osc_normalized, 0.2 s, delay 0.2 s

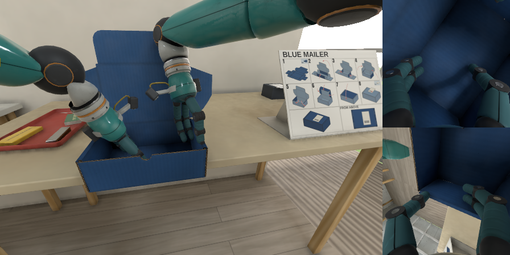R 521 -85 876, -36 -16 -92, 90 19 -39, 64, tips 0 -41 145, 12 40 146, -12 41 146. L 553 60 822, 27 -34 -90, -84 -54 -4, 89, tips 0 53 146, 12 -54 147, -12 -53 146. Base. Head -11 26. Camera 195 -17 1061, 88 -17 -44, -19 -98 0

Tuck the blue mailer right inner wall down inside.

[-0.003, 0.032, 0.073, -0.002, -0.004, 0.026, -0.09, 0.000, 0.000, 0.000, 0.000, 0.000, 0.000, 0.000, -0.007, 0.001, -0.002, -0.013, -0.001, 0.000, 0.000, 0.000, -0.52, 0.000, 0.008, -0.001, 0.000, 0.000, 0.000, 0.000, -0.007, -0.003, 0.000, 0.000, 0.000, 0.000, 0.000]
